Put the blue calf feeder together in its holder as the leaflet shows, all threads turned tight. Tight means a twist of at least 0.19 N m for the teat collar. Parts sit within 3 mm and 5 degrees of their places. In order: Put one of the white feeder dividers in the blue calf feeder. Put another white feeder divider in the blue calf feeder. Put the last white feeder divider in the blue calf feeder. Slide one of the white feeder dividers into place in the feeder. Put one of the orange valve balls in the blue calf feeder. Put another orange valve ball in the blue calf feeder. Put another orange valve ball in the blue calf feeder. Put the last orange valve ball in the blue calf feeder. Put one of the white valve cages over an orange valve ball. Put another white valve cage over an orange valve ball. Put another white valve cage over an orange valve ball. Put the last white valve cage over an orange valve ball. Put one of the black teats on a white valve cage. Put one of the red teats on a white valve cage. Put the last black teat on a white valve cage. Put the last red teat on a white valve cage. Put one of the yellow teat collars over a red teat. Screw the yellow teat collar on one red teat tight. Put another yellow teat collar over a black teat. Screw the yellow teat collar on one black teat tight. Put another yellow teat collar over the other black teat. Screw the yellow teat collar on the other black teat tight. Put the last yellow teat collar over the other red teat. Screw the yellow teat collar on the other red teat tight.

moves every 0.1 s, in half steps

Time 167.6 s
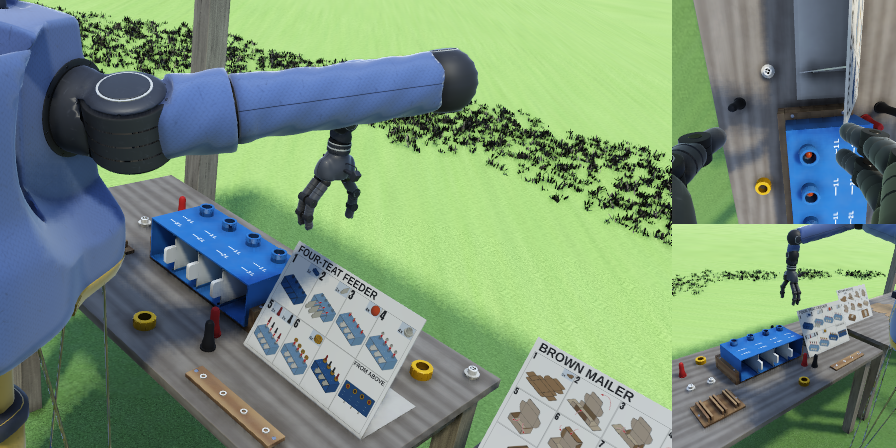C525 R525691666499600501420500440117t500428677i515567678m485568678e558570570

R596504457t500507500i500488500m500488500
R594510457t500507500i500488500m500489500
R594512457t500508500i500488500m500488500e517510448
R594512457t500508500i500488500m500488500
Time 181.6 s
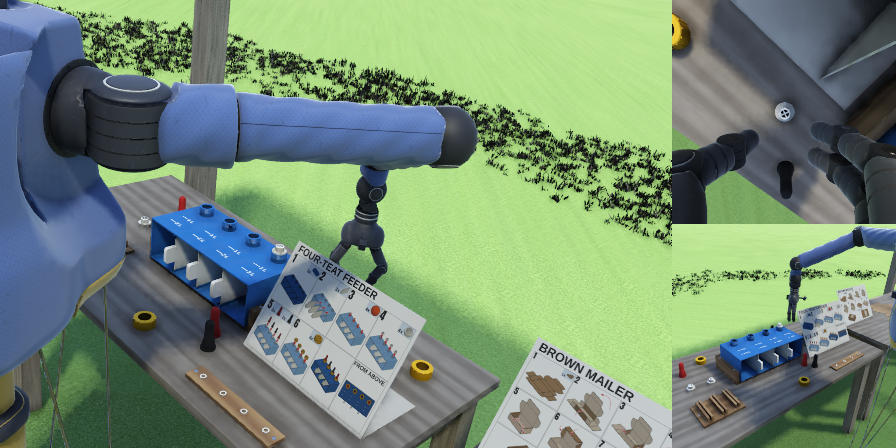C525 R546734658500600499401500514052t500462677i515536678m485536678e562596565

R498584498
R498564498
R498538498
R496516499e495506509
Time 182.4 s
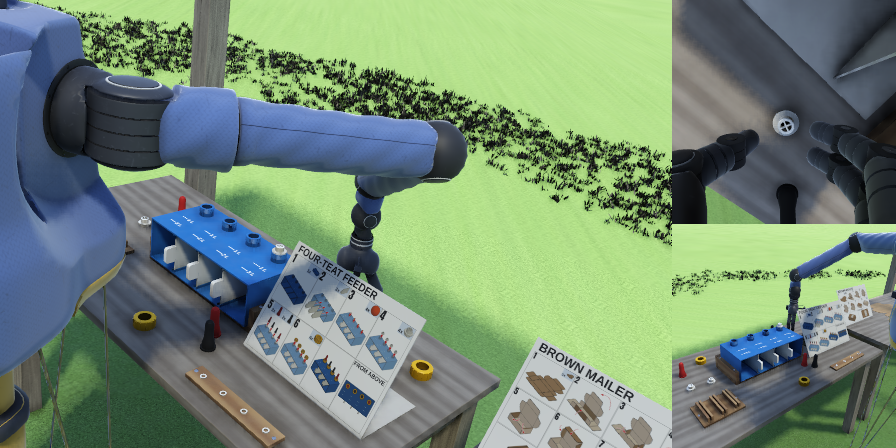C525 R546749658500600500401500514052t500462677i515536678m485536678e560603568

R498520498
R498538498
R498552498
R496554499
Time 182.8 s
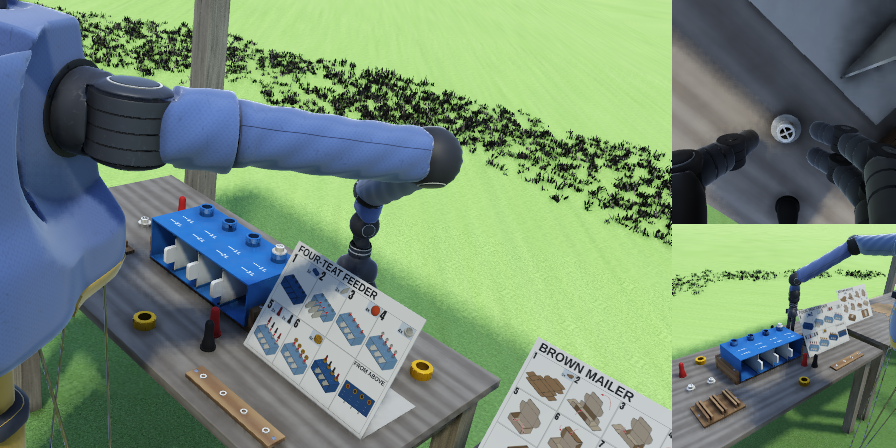C525 R546756658500600500401500514052t500462677i515536678m485536678e558608571

R496546499
R498528498
R497512496
R497502496e496502511
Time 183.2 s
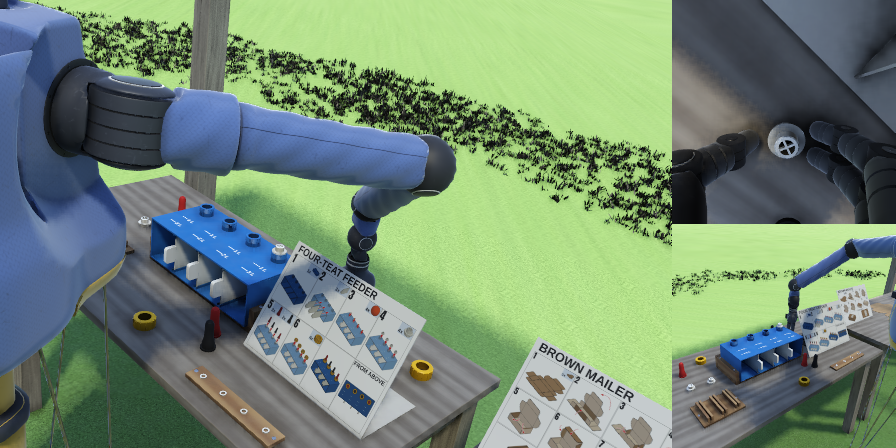C525 R546765658500600500401500514052t500462677i515536678m485536678e557612572

Re496500511
hold
hold
Rt500504500i500497500m500496500
Rt500505500i500496500
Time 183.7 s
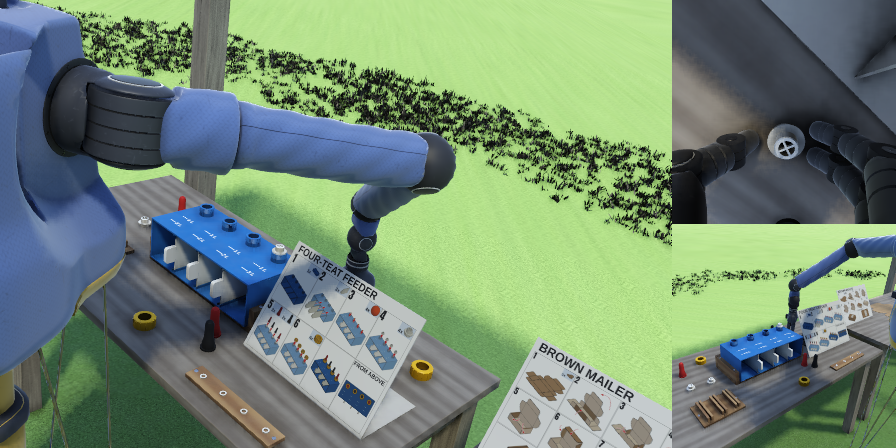C525 R546765658500600500401500514051t500462677i515536678m485536678e557611573

Rm500496500
Rt500505500i500496500m500496500
Rt500505500i500496500m500496500
Rt500505500i500496500m500496500
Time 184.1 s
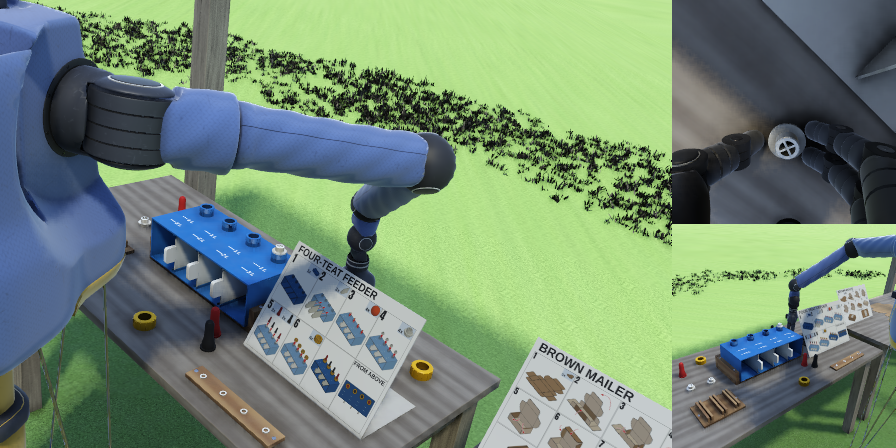C525 R546765658500600500401500514041t500467677i515531678m485531678e557611573

Rt500505500i500496500m500496500
Rt500505500i500496500m500496500
Rt500505500i500496500m500496500
Rt500505500i500496501m500496501
Rt500501499i500501500m500501500
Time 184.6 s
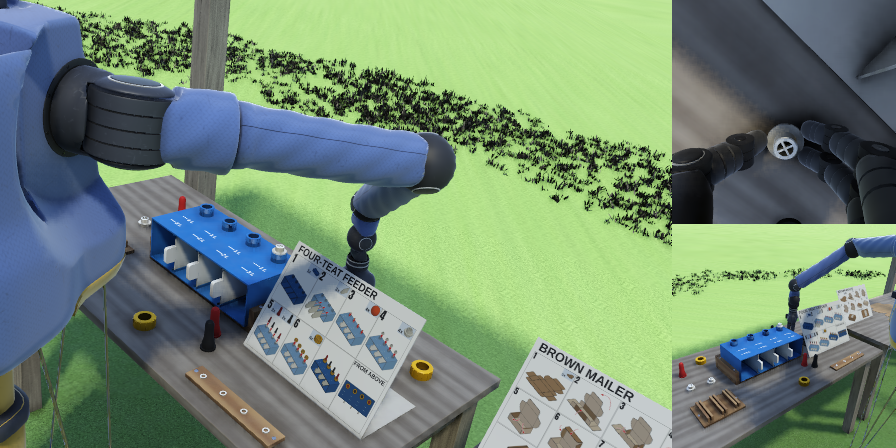C525 R546765658501600500401501514033t500471677i515527678m485526678e557611573

Rt500505498i500498499m500498499
Rt500508497i500496498m500496498
Rt500511497i500493498m500493498
hold
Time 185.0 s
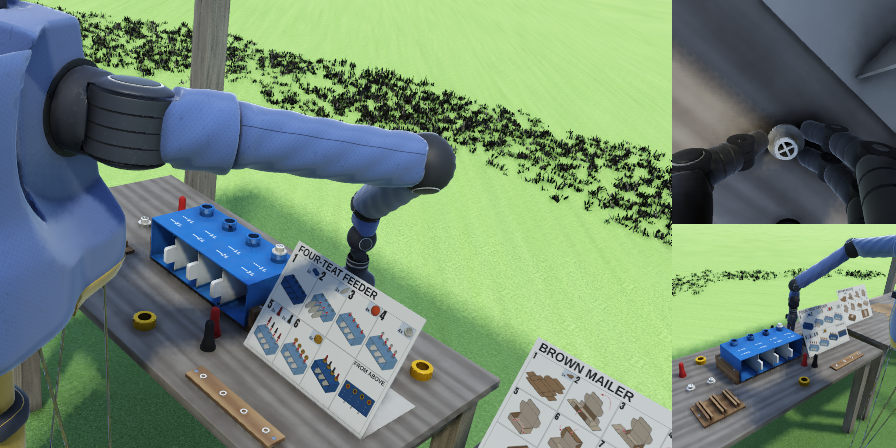C525 R546765658500600500401500514031t500472676i515526677m485526678e557611573

hold
R498482498
R498462498
R498432500
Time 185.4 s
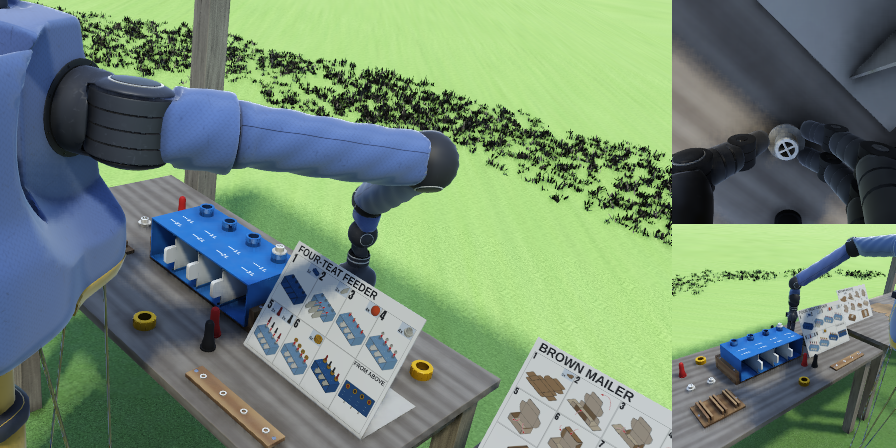C525 R546760658500600500401500514030t500473676i515526677m485526678e558610571

R498408498
R496392499e513450480
R496390499e511450480
R492388501e508450486
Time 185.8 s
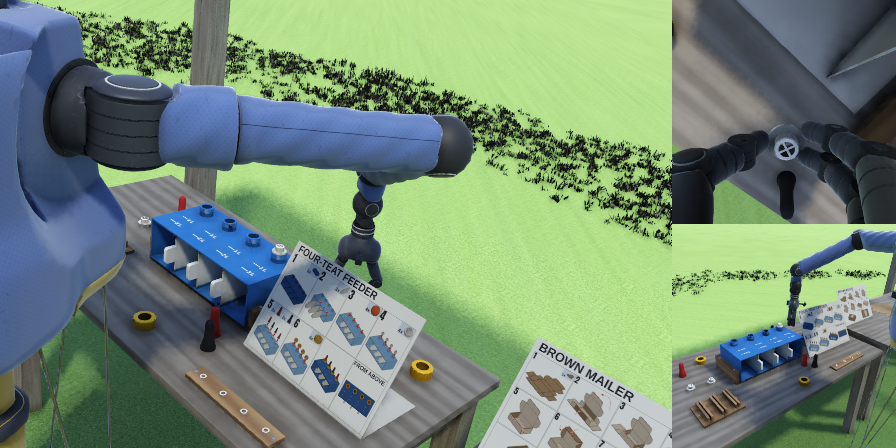C525 R545741658500600501401500514030t500473676i515526677m485526678e561599565

R488390502
R479392506
R468394505
R454400506e498460502
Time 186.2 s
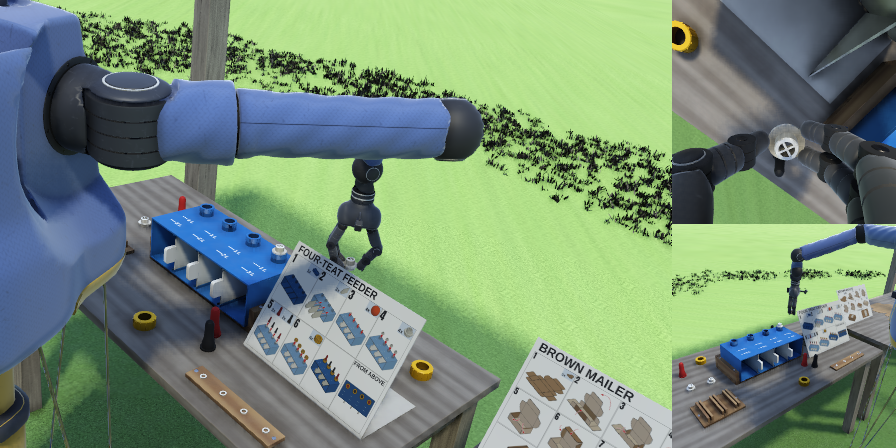C525 R541715659500600501401500514030t500473676i515526677m485526678e563589561

R443404510e494460513
R431416512e490468524
R420424516e483454540
R413444515e479448544
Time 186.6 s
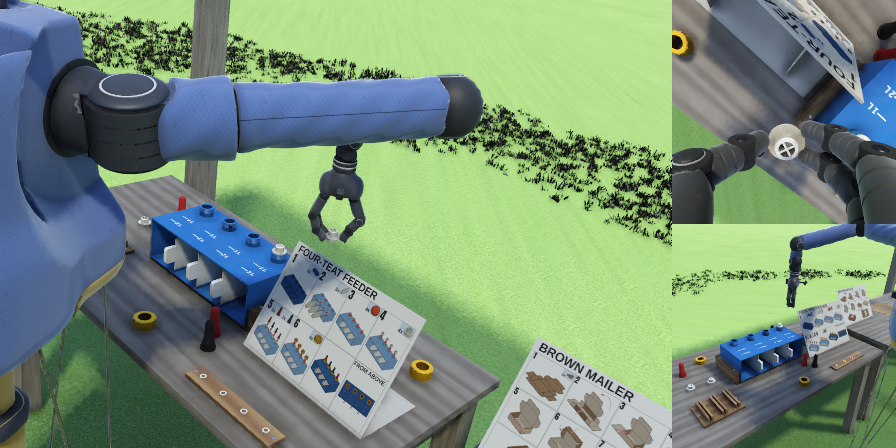C525 R525698662500600501401500514030t500473676i515526677m485526678e561580565

R414454517e481464542
R431470512e484484535
R457482508
R478490502
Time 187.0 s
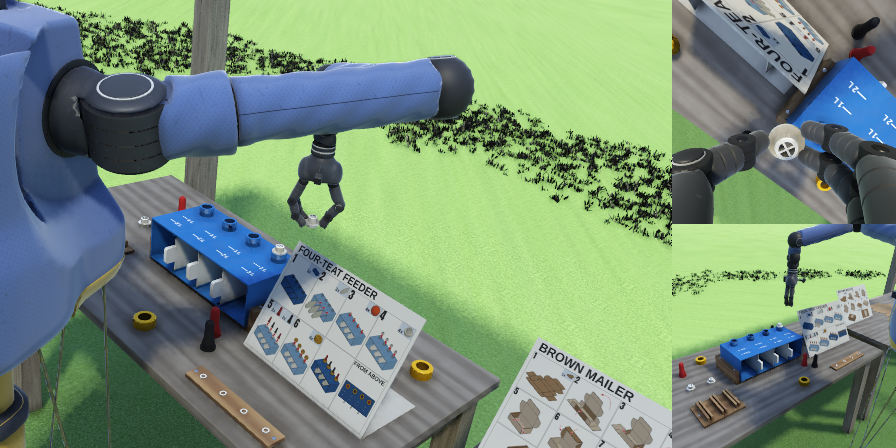C525 R513693665500600500401500514030t500473676i515526677m485526678e557574572

hold
hold
hold
hold
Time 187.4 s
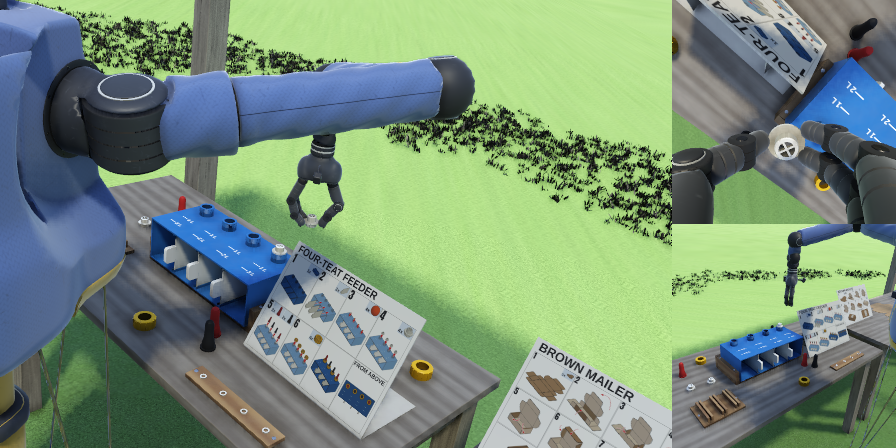C525 R513693665500600500401500514030t500473676i515526677m485526678e557573572

B503505500
B507515500
B512525500
B517534500
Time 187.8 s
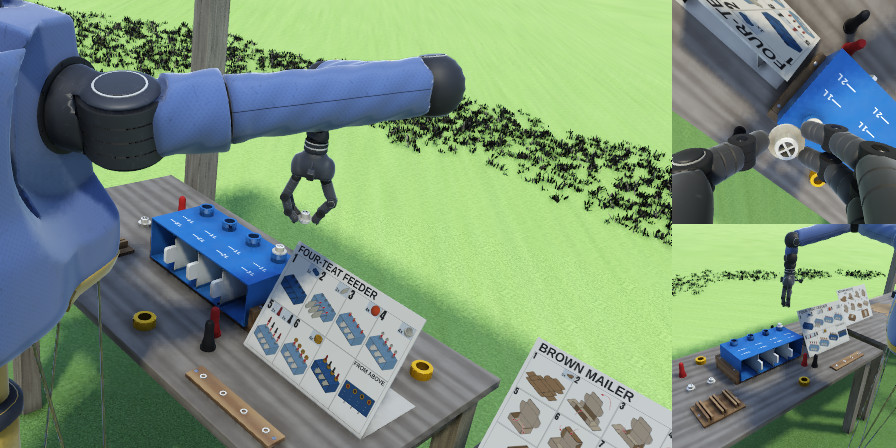C525 R507693671500600500401500514030t500473676i515526677m485526678e552573578

B521543500
R496498501 B524551500
B526554500
Rt500508498i500493498m500492498 B527557500
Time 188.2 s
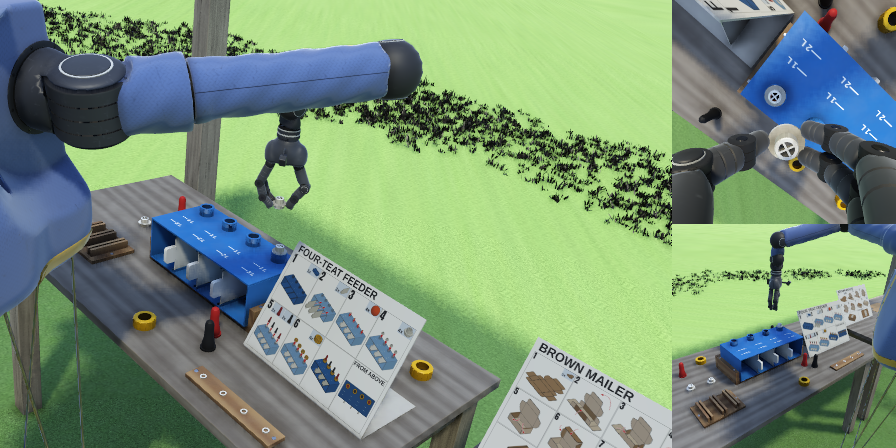C525 R488693689500600500401500514030t500473676i515526677m485526678e535573595

B528559500
B528559501
B526554501
B523549500
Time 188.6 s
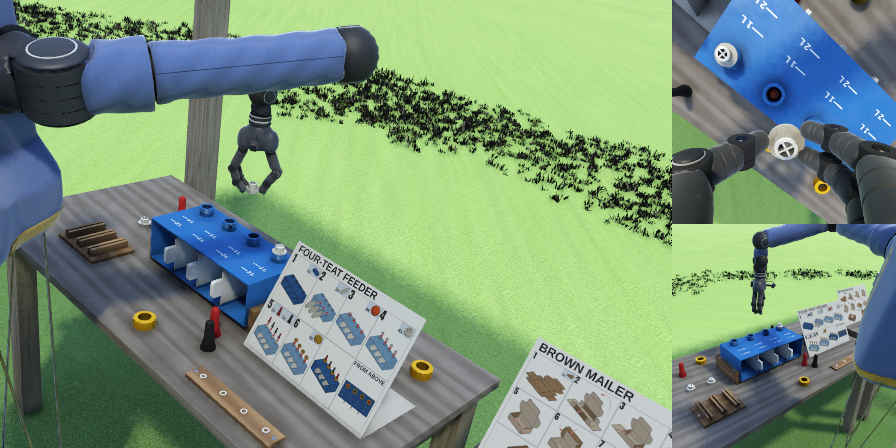C525 R469693708500600500401500514030t500473676i515526677m485526678e516573613

B521543500
B517535501
B512526500
B507515500
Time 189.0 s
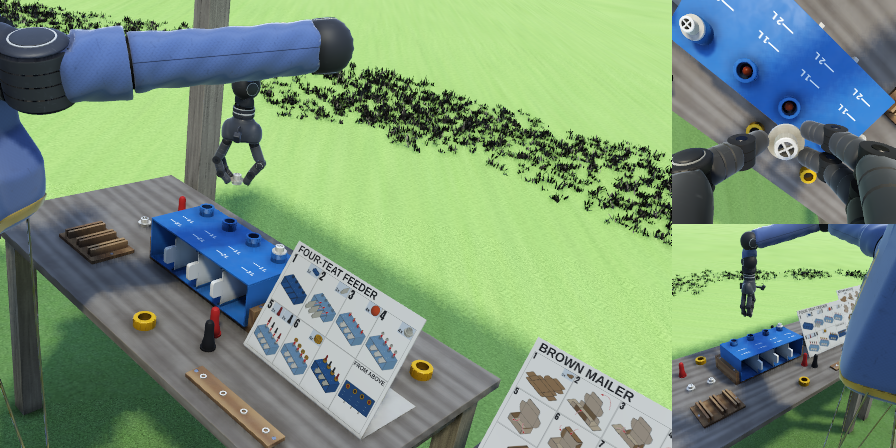C525 R458693719500600500401500514030t500473676i515526677m485526678e504574625

hold
hold
R498508498 B500500500
R492520503
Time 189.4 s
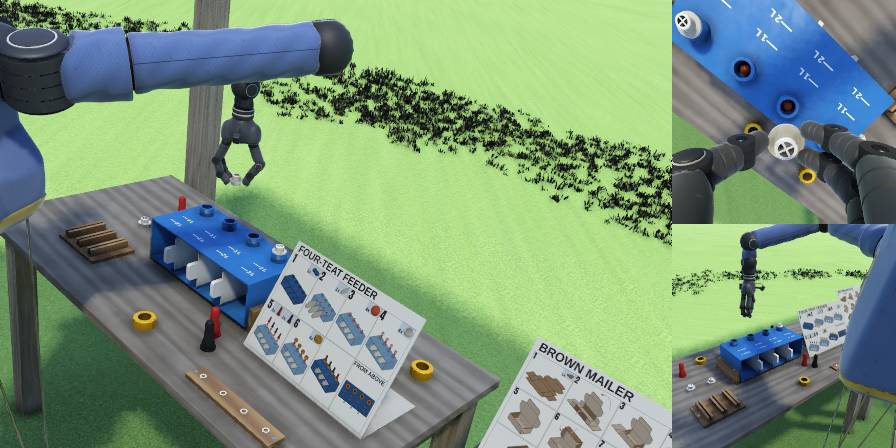C525 R458694719500600500401500514030t500473676i515526677m485526678e502574626

R489540508
R491554506
R496562499
R498560498e498528511
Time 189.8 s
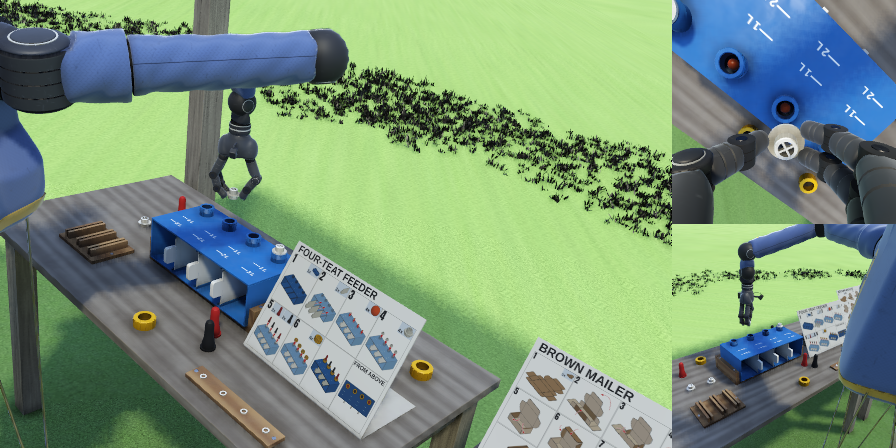C525 R457707720500600500401500514030t500473676i515526677m485526678e501580630

R497544496
R496526499
R498512498
hold
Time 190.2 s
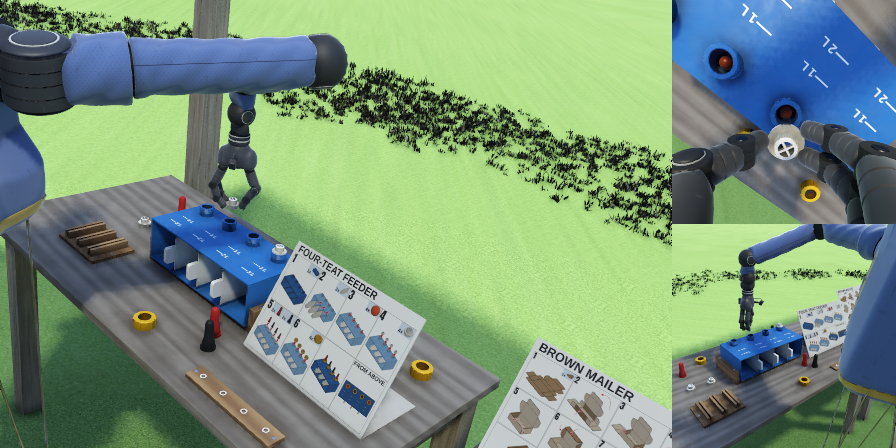C525 R457713720500600500401500514030t500473676i515526677m485526678e501583632

hold
hold
R497502494
R496512489
R495524483
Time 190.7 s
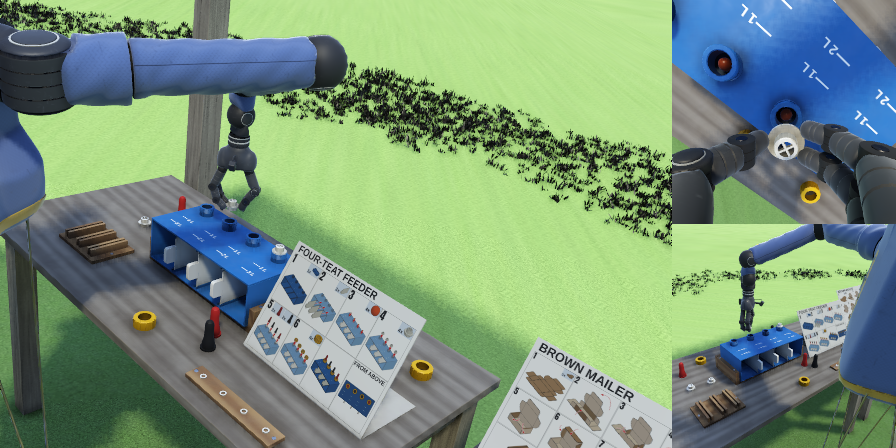C525 R457715719500600500401500514030t500473676i515526677m485526678e501584631

R495532481
R495532485
R494524491
R495514497
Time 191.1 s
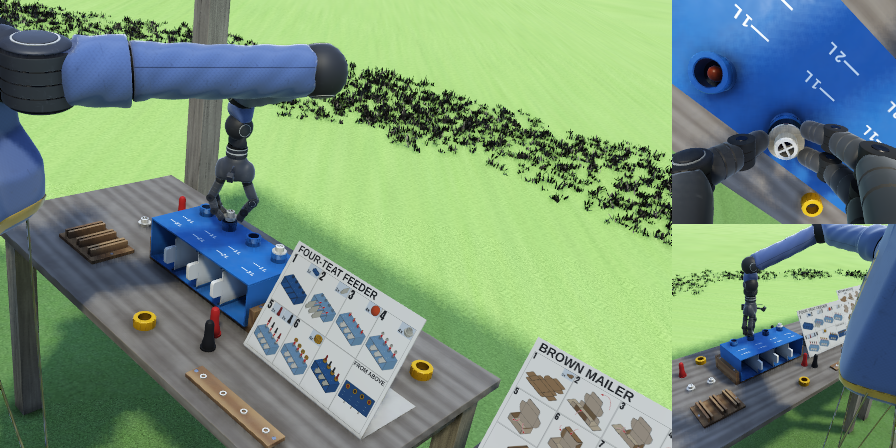C525 R456722716500600500401500514030t500473676i515526677m485526678e502588630

R496508499
hold
Rt500506498i500495499m500495498
Rt500502500i500498500m500498500
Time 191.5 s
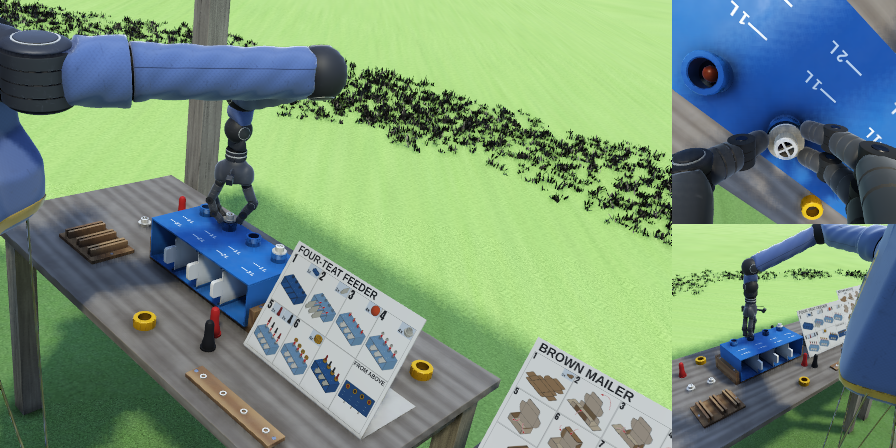C525 R456723716500600500401500514030t500473676i515526677m485526677e502589630

Rt500499500i500501500m500501500
Rt500498500i500502500m500502500
Rt500497500i500504500m500503500
Rt500496500i500504500m500504500
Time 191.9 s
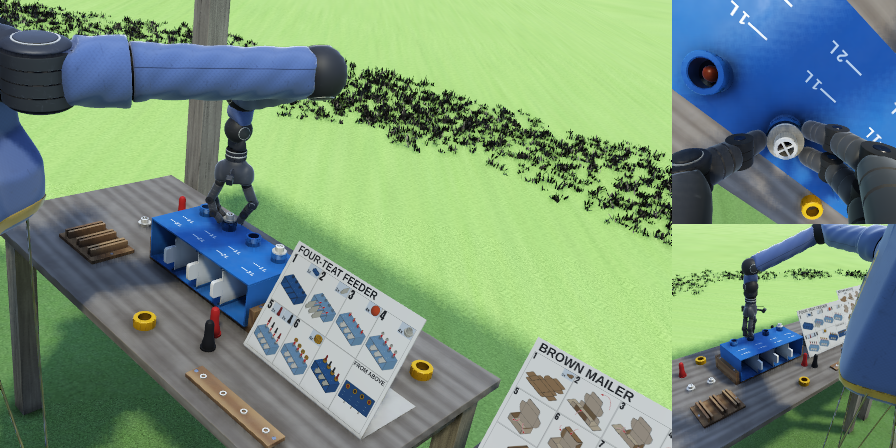C525 R456723716500600500401500514035t500470677i515528678m485528678e502589630

Rt500496500i500504500m500505500
Rt500497500
hold
Ri500501500
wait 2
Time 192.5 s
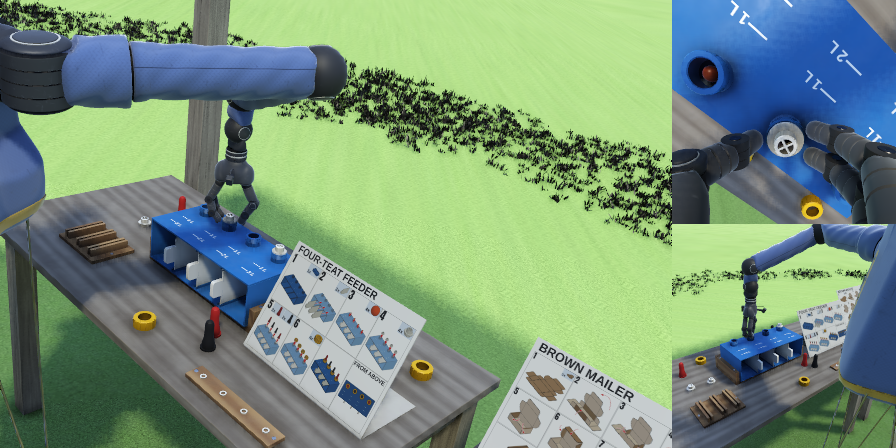C525 R456723716500600500401500514044t500466677i515532678m485533678e502589630

R496482501
R490466504
R474452517e491476518
R456446530t500496499i500504500m500504500
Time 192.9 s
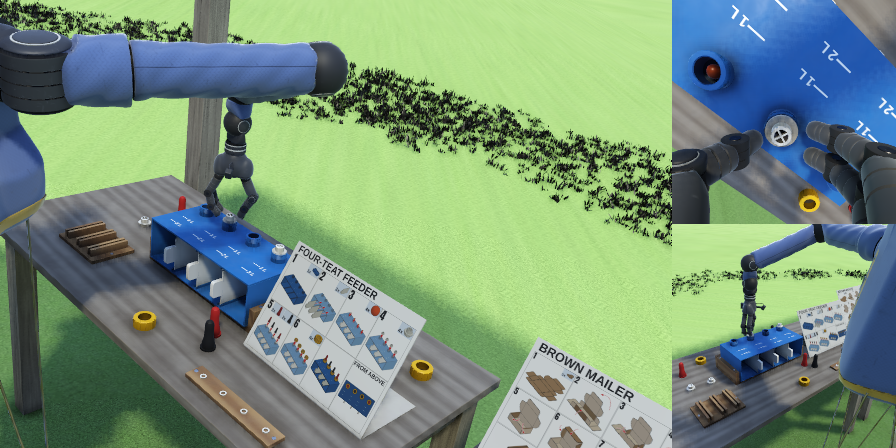C525 R454717718500600500401500514044t500466677i515532678m485533678e501586632

R439458545t500496499
R426478555t500497500
R420492563e452500584
R418502563
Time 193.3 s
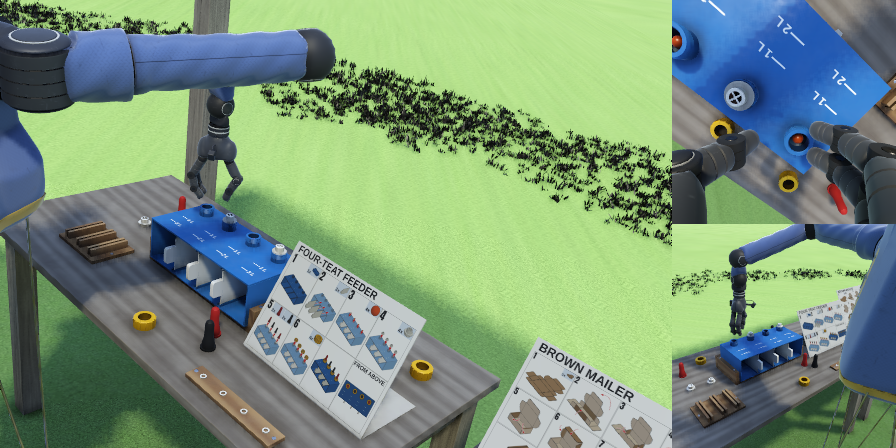C525 R440712729500600500401500514051t500462676i515536678m485536678e493583646

R417508561
R419514559
R419516561e440516577
R421518560
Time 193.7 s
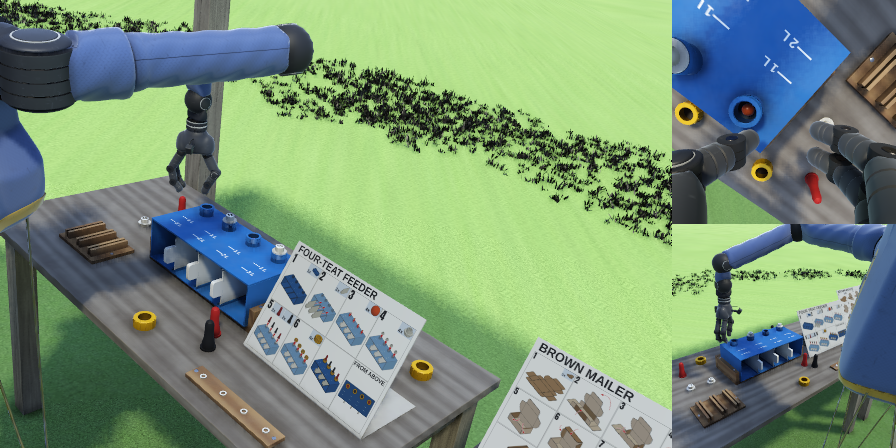C525 R422715743500600500401500514051t500462677i515536678m485536678e481586664

R418518563
R419524561
R423524558
R423528558e428524565
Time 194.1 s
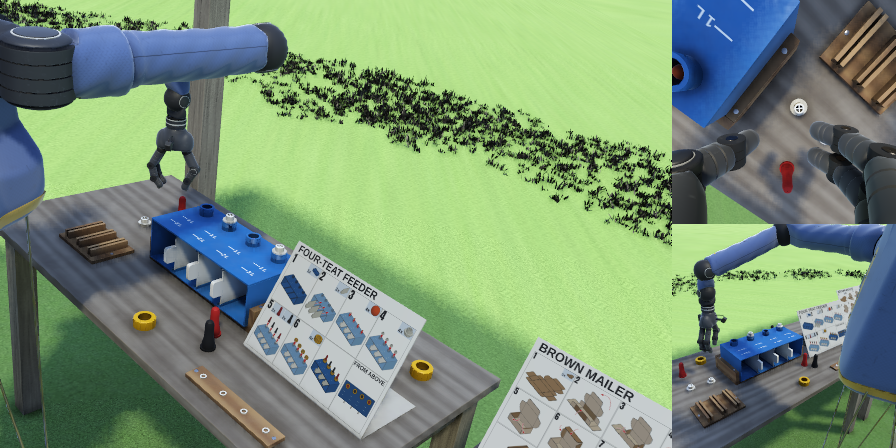C525 R405721757500600499401500514051t500462677i515536678m485536678e466591679

R424536556
R426542553
R433552548
R440562543
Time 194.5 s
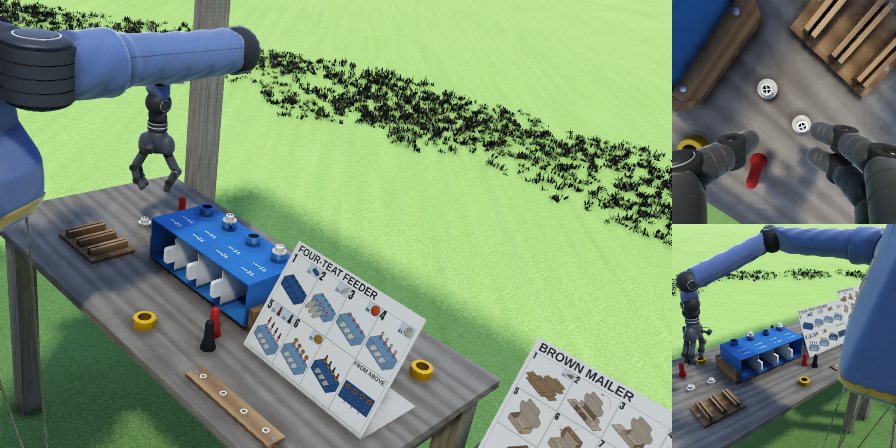C525 R390731769500600499401500514051t500462677i515536678m485536678e449599691

R453572535
R468576524
R482560513e464542514
R492538503
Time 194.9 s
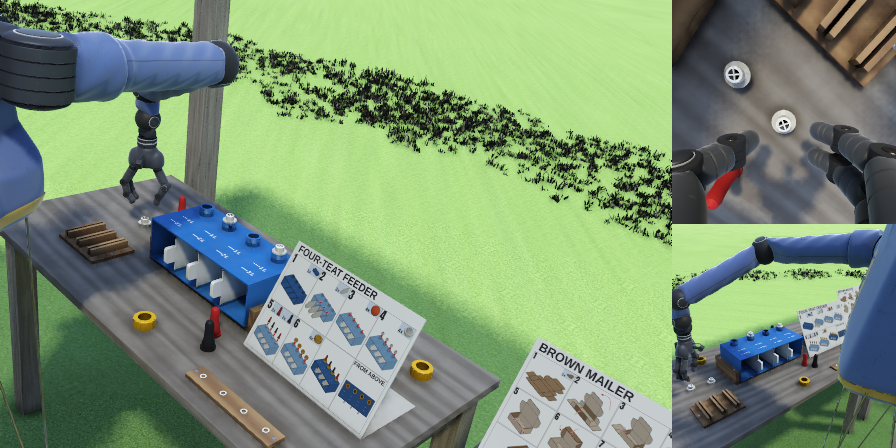C525 R382746775500600499401500514051t500462677i515536678m485536678e438609697

R496518499
hold
hold
hold
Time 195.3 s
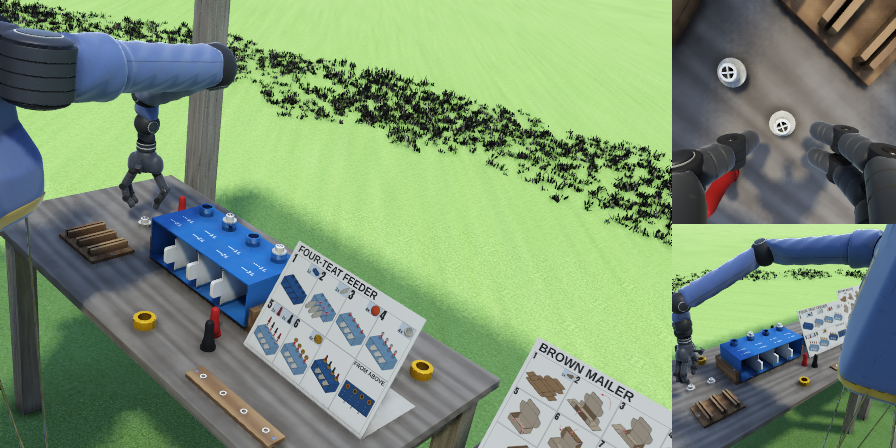C525 R382749775500600500401500514051t500462677i515536678m485536678e437611697

R500508500
R502522500
R502540500
R504552501
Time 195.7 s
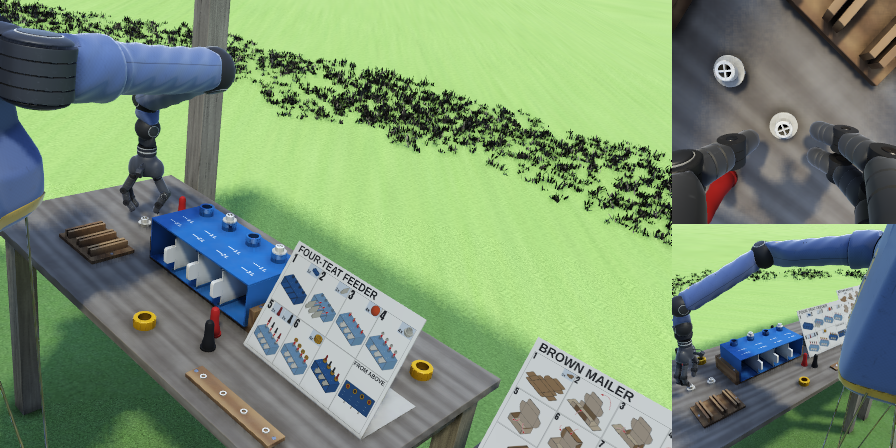C525 R383754776500600500401500514051t500462677i515536678m485536678e436614697

R502554500
R500546500
R497532496
R498516498
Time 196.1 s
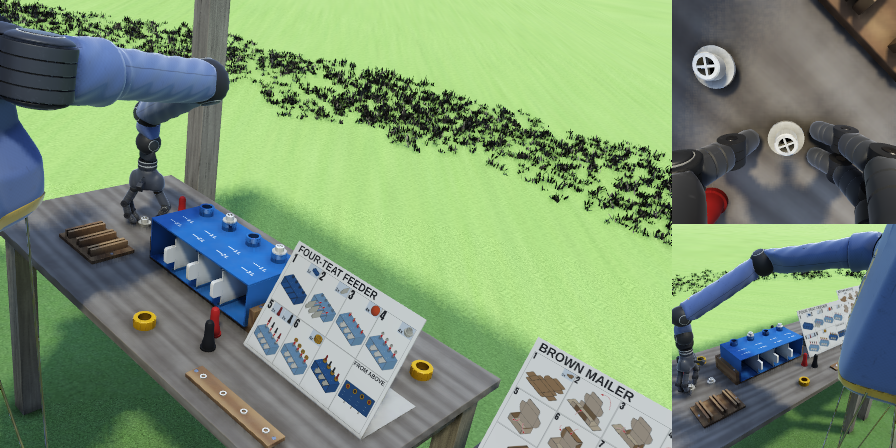C525 R383765776500600500401500514051t500462677i515536678m485536678e433622697

hold
hold
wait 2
Rt500504500i500496500m500496500
Rt500505500
